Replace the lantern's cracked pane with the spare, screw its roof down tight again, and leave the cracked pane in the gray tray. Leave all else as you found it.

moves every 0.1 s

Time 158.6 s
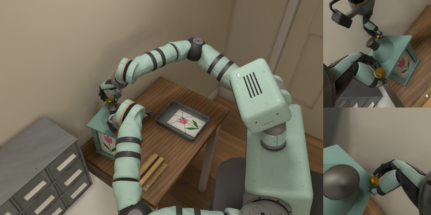C547 R454696450500600501408500539033t513517605i520562606m505563606e539658482 L467696409500600500578500438032t513482604i521437605m505438605e490670323

R502499501500445500500 L501498500500446500500
R501499500499445500500 L501499500500446500500
R500498500499446500500 L501498500500446500500
R500499500499450500500 L501497499499450500500
R501499498499469501500 L502496498499469501500
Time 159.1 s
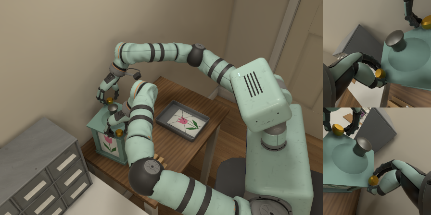C547 R454696451500600501419500441034t513516605i520563606m506563606e540670485 L467696410500600500594500534034t513484604i521437605m505438605e498651343

R501499497499489501500 L502497498500489501500
hold
hold
Li499500500
hold
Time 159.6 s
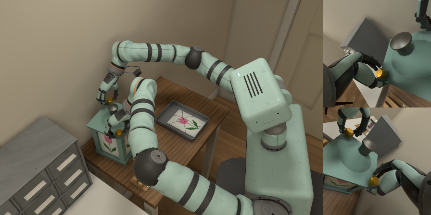C547 R454696450499600500425499434034t513516605i520563606m506563606e539671485 L467696410499600500590501543034t513484604i520437605m505438605e500649345

R501499500 L501499500
R500499500 L501499500500500499500
hold
hold
hold
Rt500506500i500494500m500494500 Lt500495500i500505500m500506500
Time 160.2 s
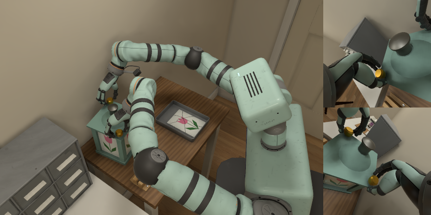C547 R454696451499600500425499434034t513516605i520563606m506563606e539671485 L467696410500600500590500543034t513484604i520437605m505438605e500650346

Ri500489500m500489500 Lt500489500i500510500m500511500
Ri500494500m500494500 Lt500497500i500501500m500501500
Rt500505500i500496500m500494500 Lt500493499i500502500m500502499
Rt500501500i499497499m500498499 Lt501489497i500503499m500503498
Rt500506498i499494498m499496498 Lt501487497m500505498
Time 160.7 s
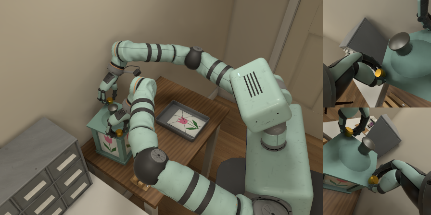C547 R454696451499600500425499434022t513521605i521557606m506555606e539671485 L467696410500600500590500543022t513478604i520443605m506443605e500650346

Rt501511497i499491498m499494497 L501498498t501487496i499506498m500506498
Rt501514496i499491498m499493497 Lt501487497i499505499
R501498499501512500500 L501498498500512500500m499506498
R501498499501534499500i498491498 L501498498500534500500
R502498498500549500500i498491497m500494498 L501499498500549500500t500489497
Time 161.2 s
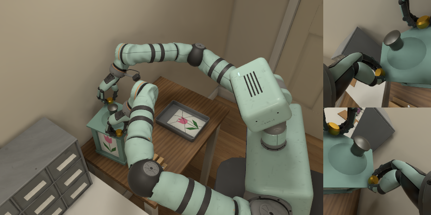C547 R454696451500600501407501463020t512522604i521555606m505554605e541668486 L467696410500600499600500509020t514476604i520444605m505444605e497653339

R502498498500553501500 L501499498501553500500t500488496
R501498498499553501500 L501498498501553500500e486544465
R501498498499553500500 L500498499500553500500
R501498498500553500500 L500498499500554500500t499489497
R501498498501554500500 L500498499501554500500
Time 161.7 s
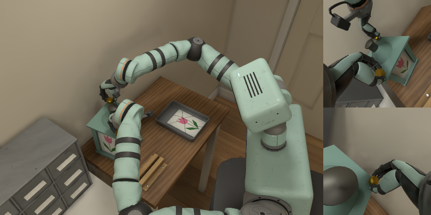C547 R454696451500600499420500560020t511522604i520554605m505554605e538657480 L467696410500600499560499420020t514476604i520444605m505444605e490673322

R501498498501554500500 L500498499501553499500
R500498498501554500500t505514496 L501498499501553499500
R501498499501554500500 L501499500501554499500
R501498499501554500500 L501498500500554500500
R501497499500541500500 L501498500501541500500
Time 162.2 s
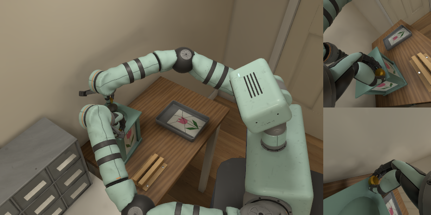C547 R454696451499600500508500600020t511522604i520554605m505553605e525650454 L467696410500600500465500406020t513476604i520444605m505443605e491680330

R501497498500519500500 L502498500501519500500
hold
hold
Rt503510498i499494499m500497499 L502498499
hold
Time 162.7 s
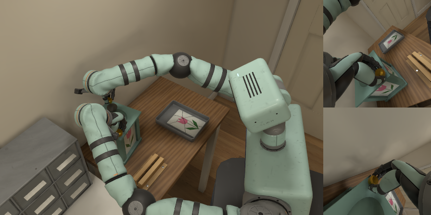C547 R453696451500600500517500598020t513522604i520555606m505553605e523651448 L467696410500600500456500410020t513476604i520444605m505443605e492679333

hold
R504497499 L502497499
hold
Lt498489497m501507498
hold
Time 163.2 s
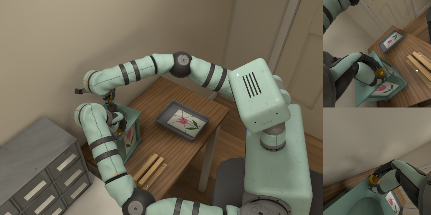C547 R454696450500600500517500598020t513522604i520555606m505554605e523651448 L467696410500600500456500410020t513476604i520444605m505443605e492679333

R503497499
Rt501508498i499494498m500497499 Lt499491498m500505499
R502497498500499500500t500503500i500498500m500499500 Lt500496499i500502499m500502499
R501497498500496500500t500499500i500501500m500501500 L502497499500497500500t501500500i500499500m499500500
R501497499500481500500i500501500m500501500 L502498499499480500500t500501500i500498500m500499500e498507489
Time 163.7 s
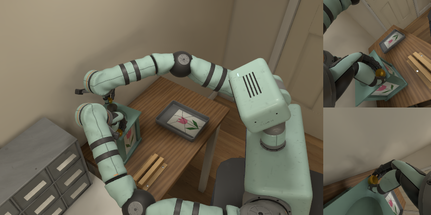C547 R453696450500600500510500599023t513521605i521557606m505555606e523650448 L467696410500600500462500407022t512478605i520443605m505443605e491679333

R502498499500463500500t500498500i500501500m500502500 L501498498499462500500t500501500i500497500m500498500
R503498499500452500500t500497500i500502500m500502500 L501498499500452501500t500502500i500497500m500497500
R502498499500448501500t500495500i499506500m500506500 L501499499501448501500t500505500i500495500m500495500
R501499500499446500500i499506499m500508499 L501499499501447500500i500496500e499486487
R501499500500446500500 L502498500501446500500i500498500m500498500
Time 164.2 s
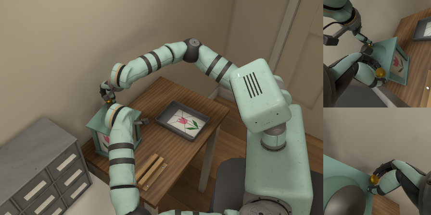C547 R454696450500600501425500566034t513516605i520563606m505562605e533654474 L467696409500600499553499415032t512482605i520438605m505437605e490677321

R501499500500446500500t500499500i500501499m501503500e521522534 L502498500500446500500
R501499501499446500500i500499500m501500500 L501498500500446500500t501501500
R501499501499446500500 L501498500500446500500
R501499501499446500500m500499500 L501498500500446500500
R501499500499446499500 L501498499500445500500t500501500
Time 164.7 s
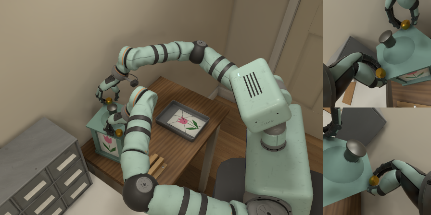C547 R454696450500600501405500469035t513516605i520563606m506563605e542666487 L467696410501600500600499503033t513483604i520438605m505437605e494658333

R501499499499449499500 L501497499500448501500
R500500498499467500500 L501496499500467501500
R500499498499488501500 L502497498500488500500
R501498497500498500500
hold
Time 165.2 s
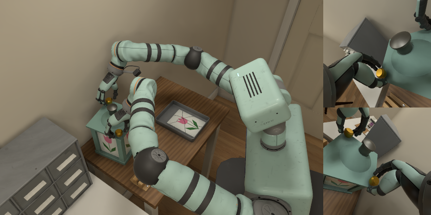C547 R454696450499600500425500434035t513516605i520563606m505563605e538671484 L467696410500600500591500543034t513484604i520438605m505437605e500649345

Rt500502500i500497500m500498500 Lt500498500i500502500m500503500
R501499500500500500500t500508500i500491500m500492500 Lt500492500i500507500m500508500
Rt500504500i500495500m500496500 Lt500496500i500504500m500504500
R501498498t500506499i500497499m500497499 L501498499t500494499m500502499
Rt500509497i499496498m500496498 Lt500501500i500503500m500504500
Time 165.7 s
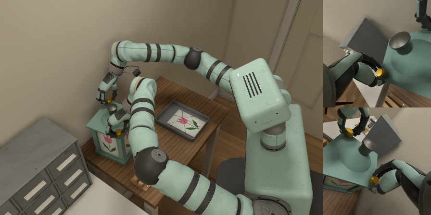C547 R454696450499600500425500434024t513522604i520557605m505558605e538671484 L467696410500600500591500542024t513479604i520442605m505442605e500649345

Rt501512497i499495498m500495498 Li500504500m500505500
R502498499 Lt500501500i500505500
Ri500494499m500494499 Lt500497499i500501499m500501499
Rt500510497m499493498 Lt501491498i499503499m500502498
Lt501486497i499505498m500505497
R502498499500503500500i499494499 L502498499500502500500
R501498499500521500500 L501499499500520500500i499507498m500506498
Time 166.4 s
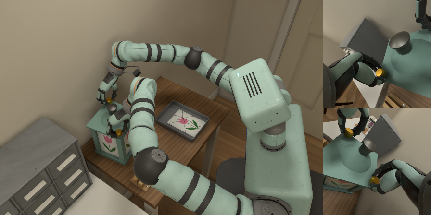C547 R454696450499600500424499435020t513524604i521556605m505558605e539671485 L467696410500600500591500541020t513477604i520444605m505445605e500649345

R501498499501541500500 L501499499500542500500e478532464
R501498498500551500500 L501499498500551500500
R501498498500553500500 L501499497500553500500
R502498499500553500500 L501499498500554500500
R502498499500553501500 L501499498501554500500
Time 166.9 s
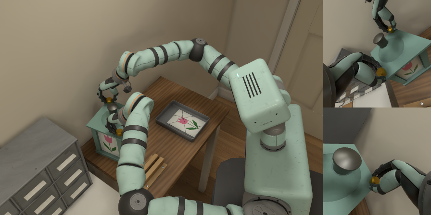C547 R454696450500600500402500521020t512524604i520555605m505557605e541660484 L467696410500600499588499452020t514477604i520443605m505446605e491667326

R502498499500554501500 L501498498501553500500
R502498500501554500500t502511497e474479459 L502499499500553500500
R501498500501553499500 L501499499500554500500
R501498499501553499500 L501499499501554499500t499490497i499510498
R502498500501554500500 L502499499501554499500
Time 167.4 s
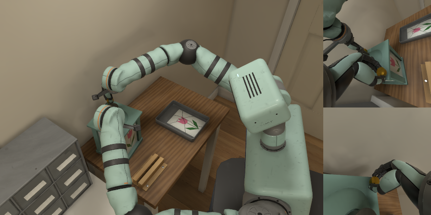C547 R454696450500600499468500595020t513524604i520555605m505557605e529650463 L467696410500600499505499400019t514476604i520442605m505445605e490680324

R502498500501552500500 L502498498500552500500
R502497499501533500500 L502498499500533500500
R502497498 L502499499500512500500
hold
R503498499500500500500
